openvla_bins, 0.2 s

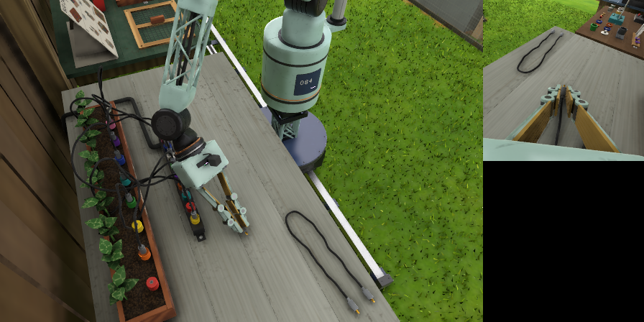R -9 175 990, 51 82 25, -68 56 -47, 13. Camera 930, 0 -62 -79

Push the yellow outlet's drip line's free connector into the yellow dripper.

115 112 105 128 109 132 0
